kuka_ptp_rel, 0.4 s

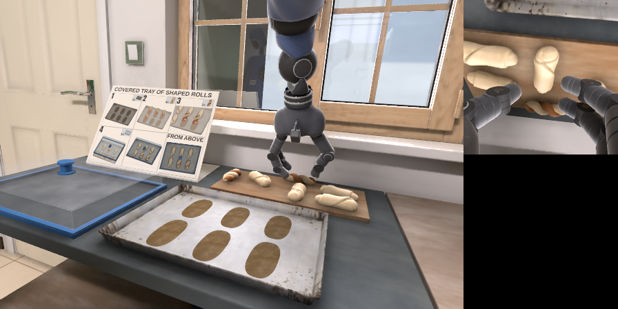R joints 44 112 -67 88 -50 3 24, 403 -1085 92, 26 -31 -92, 64 76 -7, 48, tips 0 -36 177, 15 35 178, -15 34 178. Torso joints 606. Base. Camera -160 -711 281, 92 -31 -24, -31 -95 5

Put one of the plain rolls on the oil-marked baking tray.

PTP_REL {A1 -0.17, A2 -0.67, A3 -0.45, A4 -0.53, A5 1.57, A6 -1.22, A7 -0.88}
GRIP(50.0)
